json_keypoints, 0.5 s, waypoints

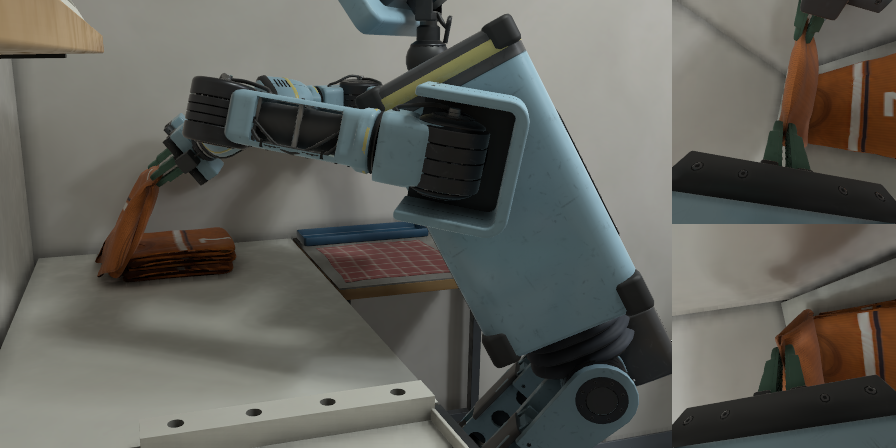R 738 -235 1008, 76 23 -61, -54 -30 -79, 6. L 661 -100 1012, 84 -11 -53, -54 -29 -79, 6. Base. Camera -13 1209 1251, 23 -95 -23, -97 -23 -1
{"right": {"points": [647.2, -263.0, 1080.9, 745.2, -231.5, 1017.9, 731.1, -239.3, 997.5]}, "left": {"points": [560.1, -86.7, 1075.5, 654.1, -103.9, 1001.7, 668.0, -96.4, 1022.3]}, "base": [0.0, 0.0, 0.000]}

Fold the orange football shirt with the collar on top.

{"right": {"points": [647.1, -262.2, 1080.2, 745.1, -230.9, 1017.2, 732.1, -238.2, 998.1]}, "left": {"points": [559.8, -86.7, 1074.4, 654.6, -103.4, 1001.7, 667.1, -96.7, 1020.2]}, "base": [-0.1, 0.0, 0.000]}
